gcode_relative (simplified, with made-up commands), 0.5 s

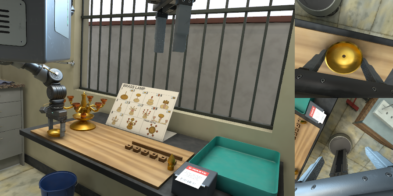R 350 -164 466, 0 0 -100, 0 -100 0, 110. L 30 541 32, 0 0 -100, -68 73 0, 89. Camera 215 -570 437, 24 95 -18, 97 -23 8

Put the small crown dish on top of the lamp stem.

T2 G91 G1 X-0.9 Y-0.4 Z18.9 A0.0 B0.0 C0.0 S79.3
